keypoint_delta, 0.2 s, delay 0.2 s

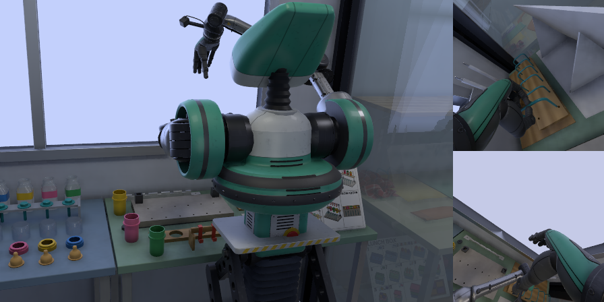R -74 210 1519, 0 100 0, -33 0 95, 96, tips 15 -12 123, 21 106 124, 4 106 125, -13 107 122, -28 104 102. L 122 588 1602, 0 100 1, -94 0 -33, 0, tips 18 -37 106, 19 -53 108, 7 -45 63, -10 -43 56, -22 -42 51. Base. Camera 724, 2 31 95, 100 -6 0

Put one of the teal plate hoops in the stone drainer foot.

R500500500 L483497483t500496498i501505497m500500500r500500500l500500500
